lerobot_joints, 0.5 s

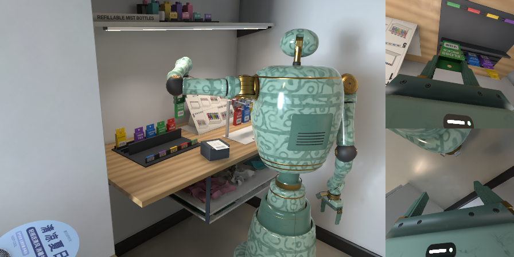R joints -19 -1 17 61 22 -43 66, 87 -311 468, 0 0 -100, 98 18 0, 110. L joints 74 91 -56 107 125 -117 95, 396 522 1076, 13 11 -98, -64 77 0, 54. Torso joints 338. Base. Camera -1296 612 1500, 94 -9 -33, -10 -100 1
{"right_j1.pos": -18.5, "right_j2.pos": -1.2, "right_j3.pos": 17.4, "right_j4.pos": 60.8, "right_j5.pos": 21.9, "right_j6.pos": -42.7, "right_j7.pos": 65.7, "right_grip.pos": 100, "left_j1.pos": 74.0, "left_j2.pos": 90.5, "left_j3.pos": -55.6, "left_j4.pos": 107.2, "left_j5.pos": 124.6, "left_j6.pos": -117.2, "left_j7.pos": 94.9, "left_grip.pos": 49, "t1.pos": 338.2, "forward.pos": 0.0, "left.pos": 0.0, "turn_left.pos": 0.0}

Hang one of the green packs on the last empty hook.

{"right_j1.pos": -18.4, "right_j2.pos": -1.1, "right_j3.pos": 17.3, "right_j4.pos": 60.7, "right_j5.pos": 22.1, "right_j6.pos": -42.7, "right_j7.pos": 65.6, "right_grip.pos": 100, "left_j1.pos": 74.0, "left_j2.pos": 90.4, "left_j3.pos": -55.5, "left_j4.pos": 107.2, "left_j5.pos": 124.7, "left_j6.pos": -117.4, "left_j7.pos": 95.2, "left_grip.pos": 41, "t1.pos": 338.2, "forward.pos": -7.3, "left.pos": -38.5, "turn_left.pos": 0.0}
